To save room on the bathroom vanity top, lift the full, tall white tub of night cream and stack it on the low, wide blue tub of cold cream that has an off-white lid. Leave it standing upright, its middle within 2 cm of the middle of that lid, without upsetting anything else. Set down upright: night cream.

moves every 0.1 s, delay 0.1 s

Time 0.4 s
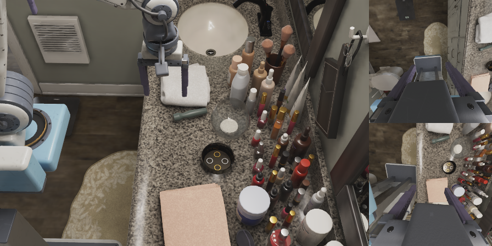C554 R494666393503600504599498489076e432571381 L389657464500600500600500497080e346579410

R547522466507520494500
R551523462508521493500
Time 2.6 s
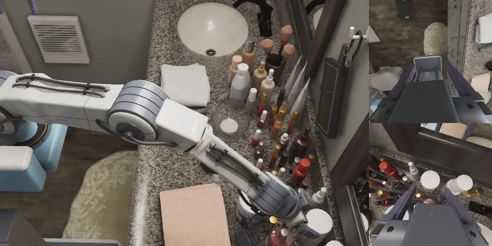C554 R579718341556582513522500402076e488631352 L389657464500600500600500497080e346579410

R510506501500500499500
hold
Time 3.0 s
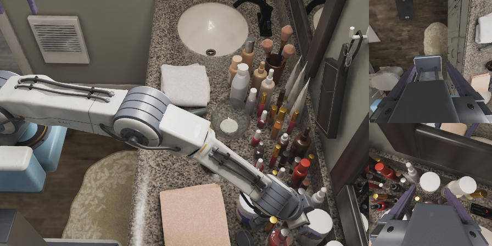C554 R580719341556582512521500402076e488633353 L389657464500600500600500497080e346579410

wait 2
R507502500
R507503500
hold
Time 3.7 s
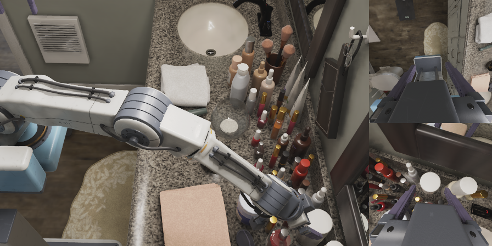C554 R580720341556582513522500402076e488633353 L389657464500600500600500497080e346579410

R510509500
R515517501
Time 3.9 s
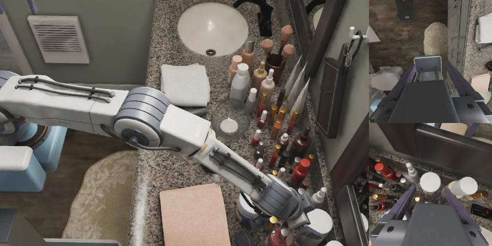C554 R580720341557582512522500402076e488634353 L389657464500600500600500497080e346579410

R521527503
R526531504
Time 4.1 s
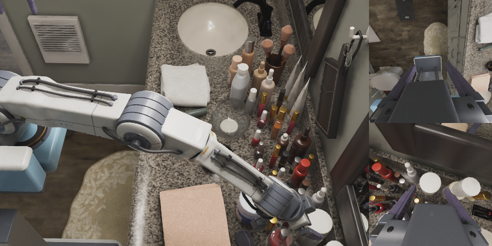C554 R583725342556582512522500402076e490639353 L389657464500600500600500497080e346579410

R526530504
R524525502
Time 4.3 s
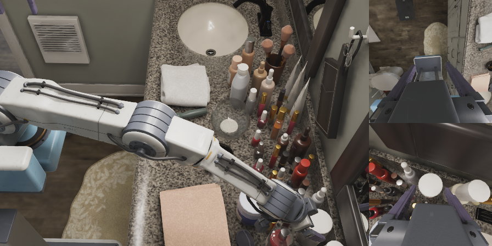C554 R586730343556582512522500402076e491648354 L389657464500600500600500497080e346579410

R519518501
R516512500
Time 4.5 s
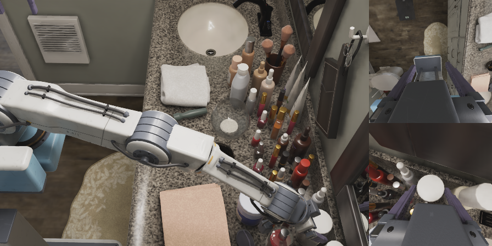C554 R587732343556582512521500402076e491655354 L389657464500600500600500497080e346579410

hold
hold
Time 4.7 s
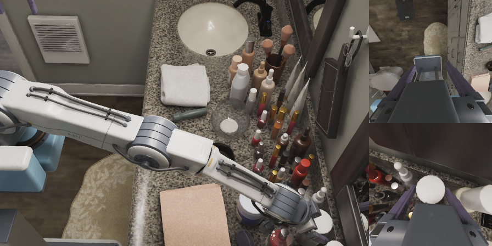C554 R588733343556582512521500402076e491657355 L389657464500600500600500497080e346579410

R510504499500500500500
R510503499500500500460
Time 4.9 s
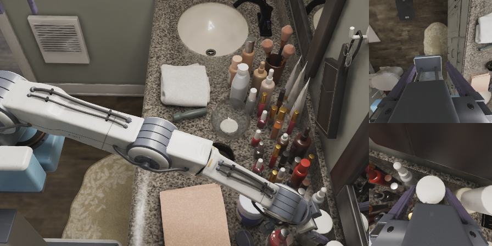C554 R588733343556582512521500402076e491657355 L389657464500600500600500497080e346579410

R510503499500500500460
R510503498500500500460
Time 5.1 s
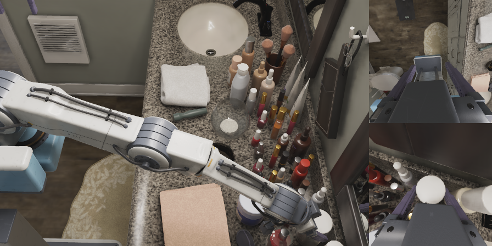C554 R588733343556582512521500402066e491657355 L389657464500600500600500497080e346579410

R510503498500500500490
R510503498500500500490
R510503498500499500490
hold
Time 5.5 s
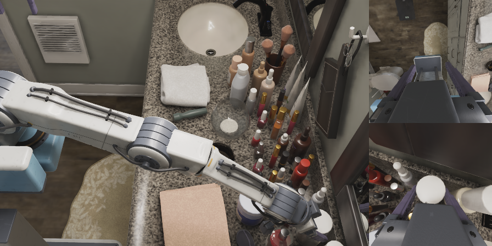C554 R588733343556582512521500402066e491657355 L389657464500600500600500497080e346579410

hold
R510503499500500500500
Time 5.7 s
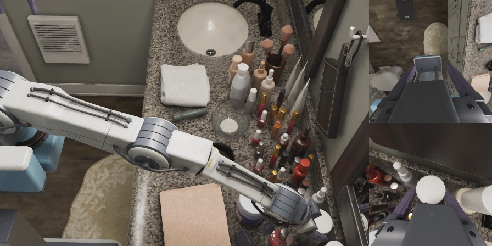C554 R588733343556582512521500402066e491658355 L389657464500600500600500497080e346579410

hold
hold
hold
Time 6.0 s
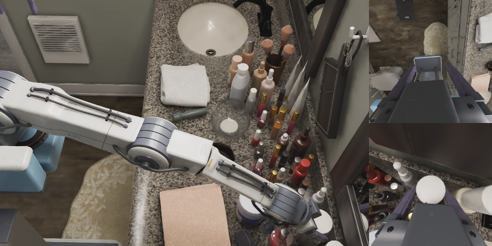C554 R588733343556582512521500402066e491657355 L389657464500600500600500497080e346579410

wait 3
R511503498
hold
hold
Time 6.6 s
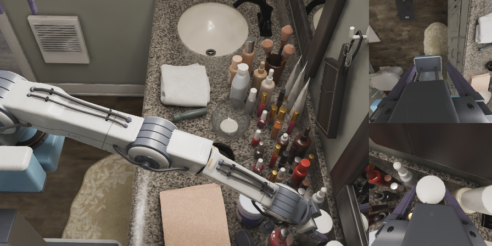C554 R588733343556582512521500402066e491658355 L389657464500600500600500497080e346579410

R511504498
hold
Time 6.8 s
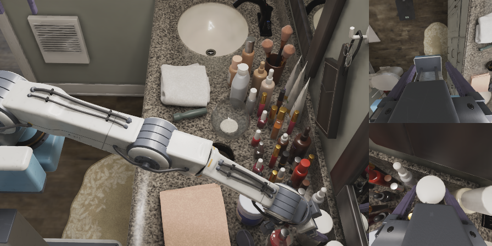C554 R588733343556582512521500402066e491658355 L389657464500600500600500498080e346579410

hold
hold
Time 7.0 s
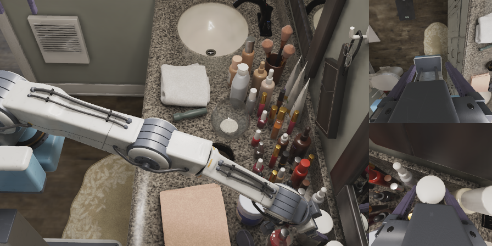C554 R588733343556582512521500402066e491658355 L389657464500600500600500498080e346579410

R510494499
R509482499
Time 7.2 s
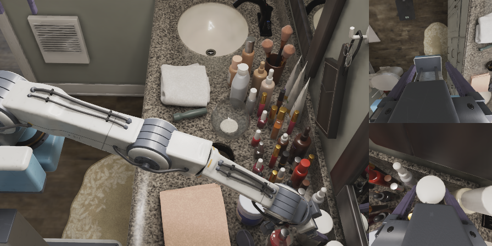C554 R588733343556582512521500402066e491658355 L389657464500600500600500498080e346579410

R506464499
R503449499
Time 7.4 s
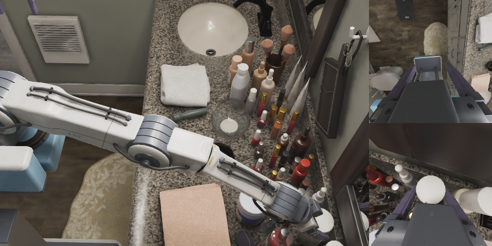C554 R588728343557582512521500402066e491652355 L389657464500600500600500497080e346579410

R502438499
R501433500
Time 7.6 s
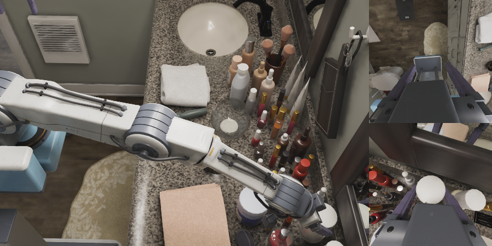C554 R588718343557582512521500402066e490642355 L389657464500600500600500497080e346579410

R492436505500499501500
R480445512
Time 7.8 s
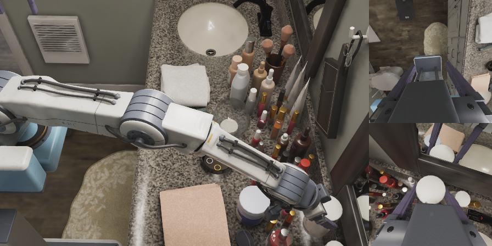C554 R586704344556582512522500402066e489632355 L389657464500600500600500497080e346579410

R463463520
R450479526
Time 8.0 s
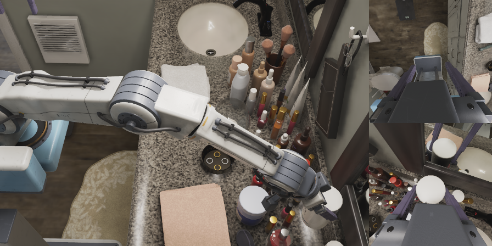C554 R581699347556582512522500402066e485620357 L389657464500600500600500498080e346579410

R441493529
R439500529
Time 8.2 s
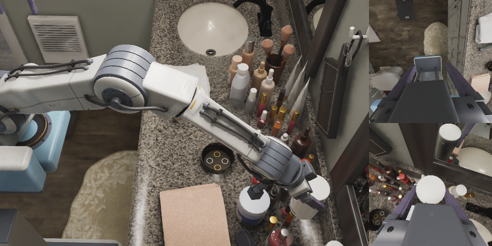C554 R569697353557581512522500402066e480608359 L389657464500600500600500498080e346579410

R443510526
R451519522
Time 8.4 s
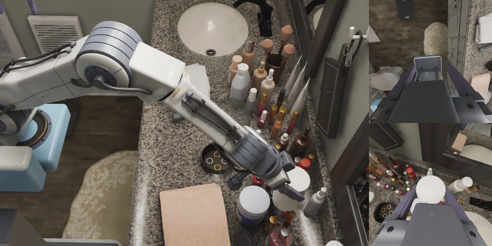C554 R559698357557581512522500402066e475601362 L389657464500600500600500497080e346579410

R466525515
R482525507500501501500
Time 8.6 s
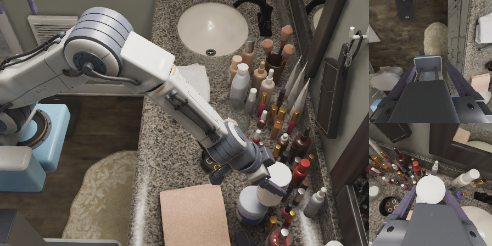C554 R553702360556582512522500402066e474598363 L389657464500600500600500497080e346579410

R494518502
hold
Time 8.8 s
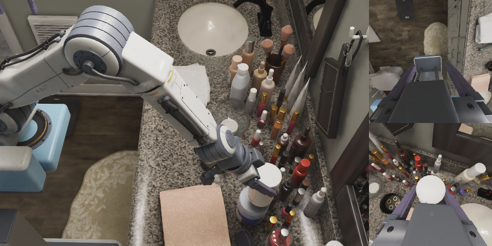C554 R551706360556582512521500402066e474599363 L389657464500600500600500497080e346579410

hold
hold
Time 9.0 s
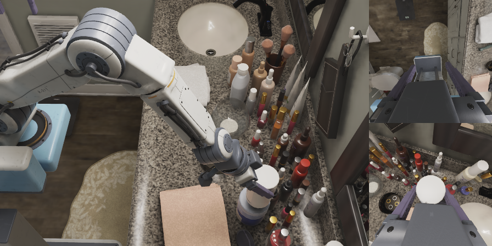C554 R551706360556582512521500402066e475599363 L389657464500600500600500497080e346579410

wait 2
R504499499
hold
R503501499
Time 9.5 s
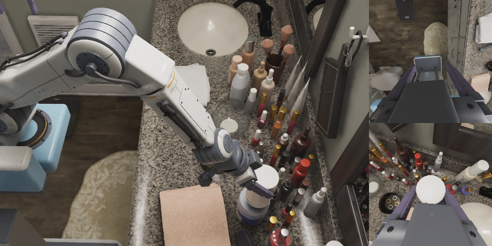C554 R551706361556582512521500402066e475600363 L389657464500600500600500498080e346579410

R502503499
R501505499
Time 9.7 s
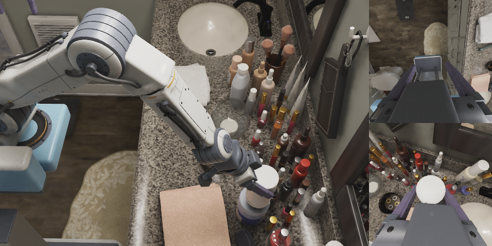C554 R551707361556582512521500402066e475600363 L389657464500600500600500497080e346579410

R502506499
R502506499
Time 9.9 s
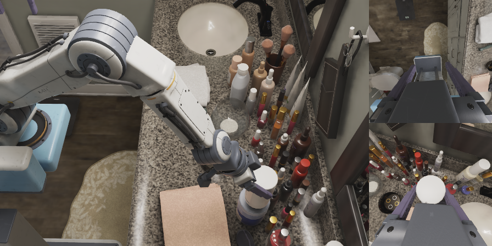C554 R551708361556582512521500402066e475600363 L389657464500600500600500497080e346579410

R503506499
R504506499
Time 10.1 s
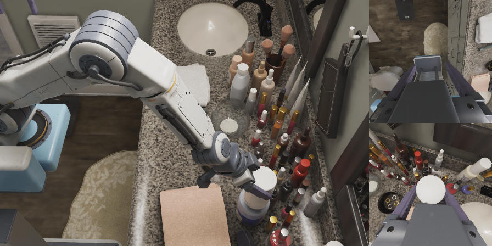C554 R550709361556582512521500402066e476601363 L389657464500600500600500497080e346579410

R504506499
R504499499 L502501500
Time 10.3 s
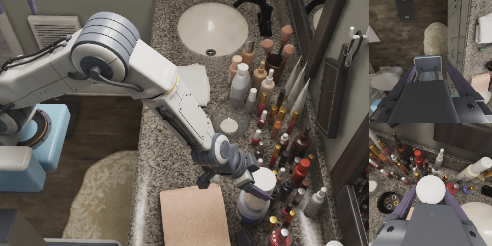C554 R550709361556582512521500402066e476601363 L388657464500600500600500497080e346579410

hold
hold
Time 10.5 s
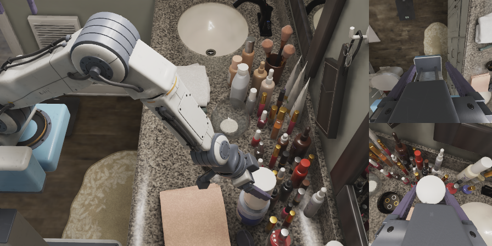C554 R550709361556582512521500402066e476601363 L389657464500600500600500497080e346579410

hold
hold
hold
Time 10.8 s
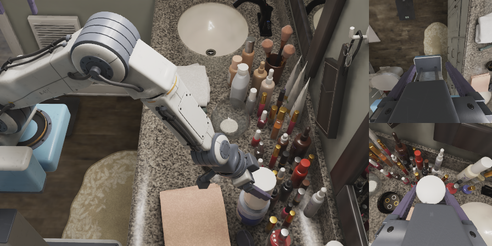C554 R550709361556582512521500402066e476601363 L389657464500600500600500497080e346579410

R504500499500500500513
hold
hold
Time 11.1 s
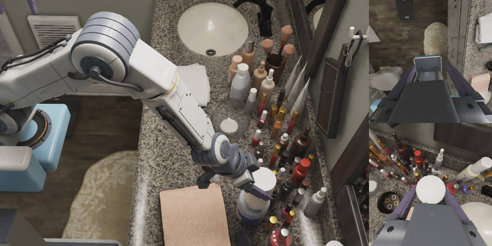C554 R550709361556582512521500402079e476601363 L389657464500600500600500497080e346579410

hold
hold
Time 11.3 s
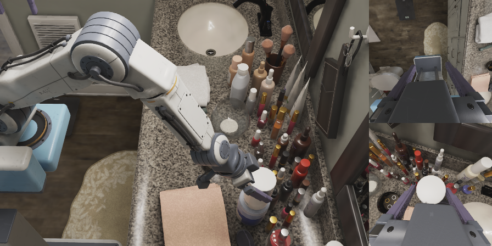C554 R550709361557582512521499402079e476601363 L389657464500600500600500497080e346579410

R500494498
R495487497
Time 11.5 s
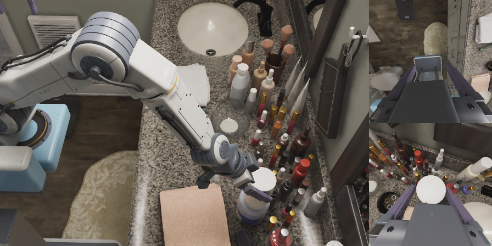C554 R550709361557582512521499402079e476601363 L389657464500600500600500497080e346579410

R487475495
R480465494500499501500
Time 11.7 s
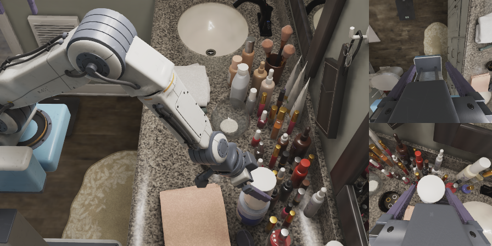C554 R548706360557582512521499402079e473598363 L389657464500600500600500497080e346579410

R476454493
R474448493
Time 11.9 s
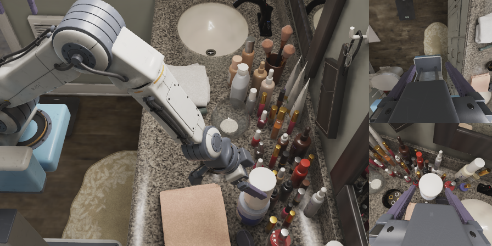C554 R542696359556582512522499402079e468592363 L389657464500600500600500497080e346579410

R478446494
R484447496
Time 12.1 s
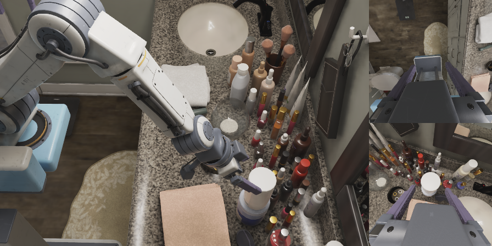C554 R539689358556582512522499402079e460585364 L389657464500600500600500497080e346579410

R491456497
R495467498
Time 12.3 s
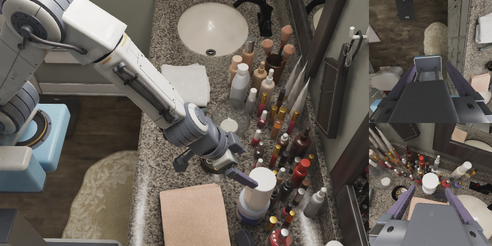C554 R537681358556582512522499402079e454581365 L389657464500600500600500497080e346579410

R498480498
R500490499500500501500
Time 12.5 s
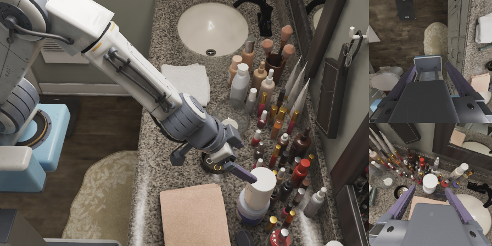C554 R536676358556582512522499402079e451579366 L389657464500600500600500497080e346579410

hold
hold
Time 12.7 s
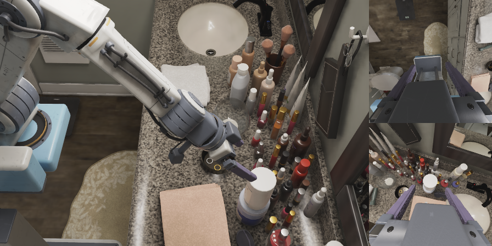C554 R536676358556582512522500402079e451579366 L389657464500600500600500497080e346579410

hold
hold
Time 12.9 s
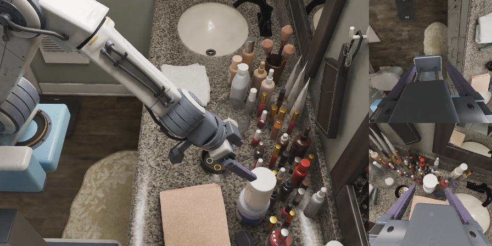C554 R536676358556582512522500402079e451579366 L389657464500600500600500497080e346579410

hold
R503500499
R503499499
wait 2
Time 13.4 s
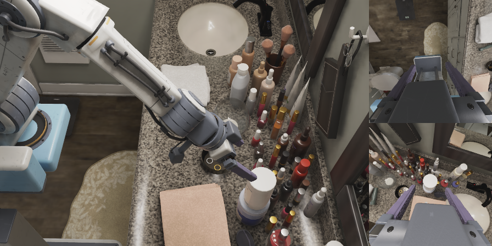C554 R536675358556582512522500402079e451579366 L389657464500600500600500497080e346579410

hold
hold
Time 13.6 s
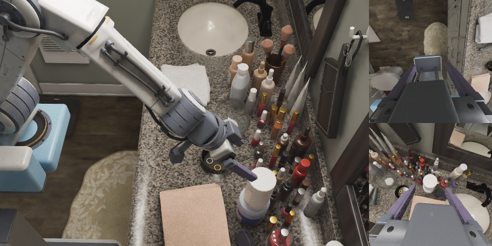C554 R536675358556582512522500402079e451579366 L389657464500600500600500497080e346579410

hold
hold
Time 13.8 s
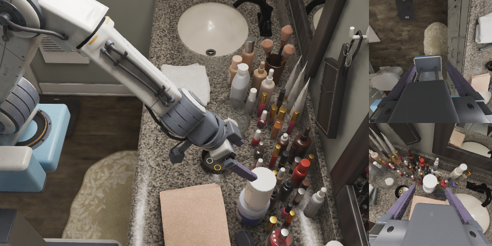C554 R536675358556582512522500402079e451579366 L389657464500600500600500497080e346579410

hold
hold
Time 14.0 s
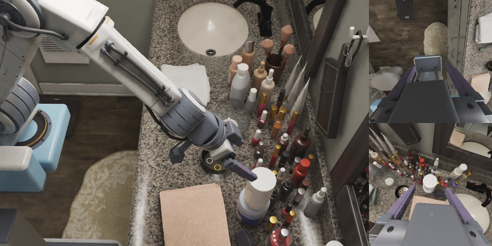C554 R536675358556582512522500402079e451579366 L389657464500600500600500497080e346579410

hold
hold
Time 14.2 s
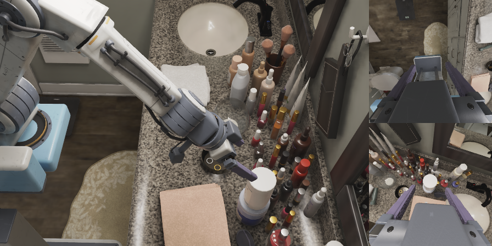C554 R536675358556582512522500402079e451579366 L389657464500600500600500497080e346579410

hold
hold
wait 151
done
